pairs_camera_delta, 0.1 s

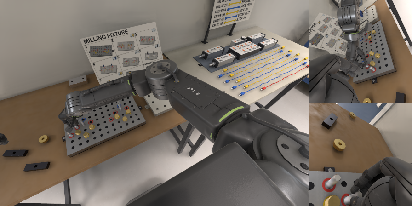R -357 94 587, -5 60 80, -96 -24 12, 3, tips 12 30 104, 20 45 105, 5 47 105, -8 36 47, -18 35 43. L -470 141 360, -1 61 79, -62 62 -48, 81, tips 13 10 103, 18 -89 104, 3 -90 105, -11 -90 102, -24 -88 86. Base. Camera 582, 0 -61 -79

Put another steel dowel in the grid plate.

R: position x=+0 y=+5 z=+4 rotation rx=+0.0 ry=+0.0 rz=+0.0 grip=-3 thumb thumb_x=+0 thumb_y=+12 thumb_z=-4 index index_x=-2 index_y=-6 index_z=-2 middle middle_x=+0 middle_y=-7 middle_z=-3 ring ring_x=+0 ring_y=-1 ring_z=+0 little little_x=+0 little_y=+0 little_z=+0 | L: position x=+0 y=+0 z=+0 rotation rx=+0.0 ry=+0.0 rz=+0.0 | base forward=+0 left=+0 turn_left=+0.0
